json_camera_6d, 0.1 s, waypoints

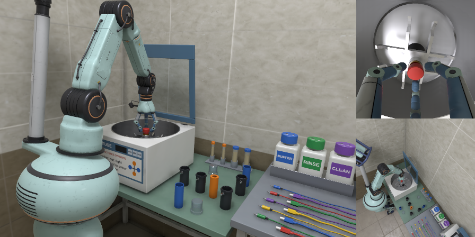R -165 53 1312, -3 97 25, 80 -13 59, 45, tips 0 -31 146, 27 15 146, -26 15 147. Base. Camera 1296, 4 -97 -24
{"arm": {"position": [-0.165, 0.053, 1.312], "rotation": [-0.605, -0.216, 0.766, 0.796, -0.127, 0.592], "gripper": 0.045, "thumb": [0.000, -0.031, 0.146], "index": [0.027, 0.015, 0.146], "middle": [-0.026, 0.015, 0.147]}, "base": [0.000, 0.000, 0.000]}

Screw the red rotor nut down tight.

{"arm": {"position": [-0.165, 0.052, 1.313], "rotation": [-0.633, -0.210, 0.745, 0.774, -0.130, 0.620], "gripper": 0.045, "thumb": [0.000, -0.031, 0.146], "index": [0.027, 0.015, 0.146], "middle": [-0.026, 0.015, 0.147]}, "base": [0.000, 0.000, -0.001]}
